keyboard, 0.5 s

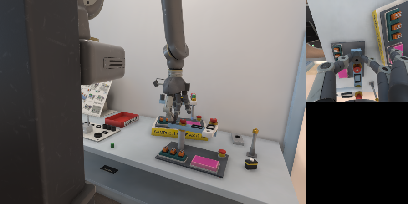R 99 236 803, 3 100 4, 53 -5 85, 21, tips 0 -24 175, 30 95 176, 0 20 178, -30 107 171. Base. Camera 385, 1 21 98, 100 -4 0

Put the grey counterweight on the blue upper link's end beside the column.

> d8 r39 s4 q2 z8 thumb 0 -5 0 middle 0 4 0
